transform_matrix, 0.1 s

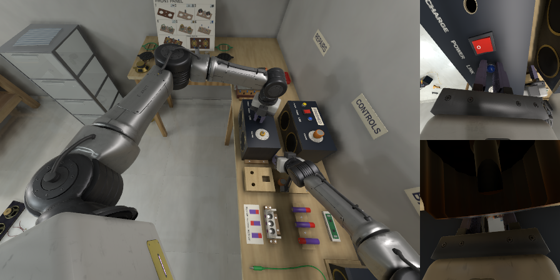R 611 118 24, 35 54 -77, -84 55 0, 42. L 600 293 144, 0 -1 -100, 50 -86 1, 16. Base. Camera 197 57 654, 27 43 -86, 84 -54 0
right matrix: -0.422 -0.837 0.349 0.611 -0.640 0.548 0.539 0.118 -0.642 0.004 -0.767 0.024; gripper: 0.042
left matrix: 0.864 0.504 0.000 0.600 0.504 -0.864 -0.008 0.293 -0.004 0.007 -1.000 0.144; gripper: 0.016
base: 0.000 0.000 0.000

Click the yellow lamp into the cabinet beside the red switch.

right matrix: -0.422 -0.837 0.349 0.611 -0.640 0.548 0.539 0.118 -0.642 0.004 -0.767 0.023
left matrix: 0.864 0.504 -0.021 0.596 0.504 -0.864 -0.004 0.294 -0.020 -0.007 -1.000 0.130; gripper: 0.000
